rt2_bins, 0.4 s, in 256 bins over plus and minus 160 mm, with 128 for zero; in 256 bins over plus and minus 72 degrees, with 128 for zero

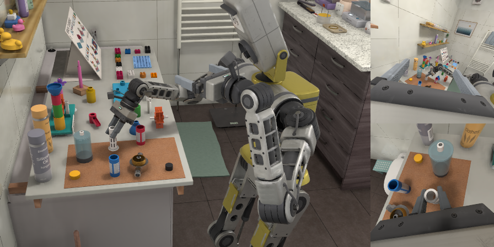R 498 -339 105, 60 15 -78, 24 -97 0, 26. L 365 145 544, 31 -95 -7, -95 -31 0, 110. Base. Camera 809 1097 1015, -34 -79 -51, -92 39 2

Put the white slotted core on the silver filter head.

0 93 189 158 128 128 148 217 128 128 128 128 128 128 0 128 128 128
